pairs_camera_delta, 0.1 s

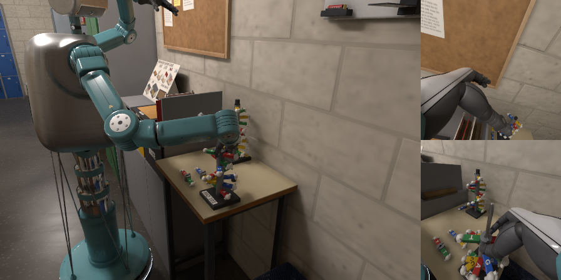R 40 44 944, -36 64 68, 72 -28 64, 16, tips 15 25 124, 15 67 126, 6 45 65. L -197 -585 1222, 65 71 -27, -61 27 -75, 96, tips 15 12 123, 21 -106 124, 4 -106 125. Base. Camera 595, 0 -92 -38

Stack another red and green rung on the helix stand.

R: position x=+1 y=-5 z=-5 grip=+9 thumb thumb_x=+0 thumb_y=-9 thumb_z=+0 index index_x=+0 index_y=+9 index_z=+0 middle middle_x=+0 middle_y=+0 middle_z=+3 | L: position x=+0 y=+0 z=+0 | base forward=+0 left=+0 turn_left=+0.0
